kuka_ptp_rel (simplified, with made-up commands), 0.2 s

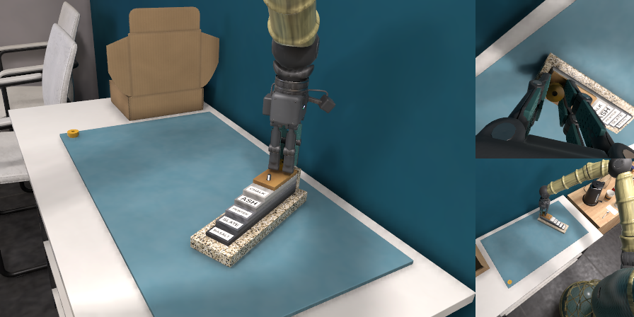R joints 142 41 4 97 -47 -50 -85, 726 -520 113, 0 0 -100, -100 -10 0, 25. Torso joints 599. Base. Camera -56 -766 515, 82 37 -45, 43 -90 5

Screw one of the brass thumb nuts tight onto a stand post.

PTP_REL {A1 -0.03, A2 -4.00, A3 -3.71, A4 -0.30, A5 6.42, A6 2.64, A7 20.60}
GRIP(15.0)
SET_torso({t1 -0.8})
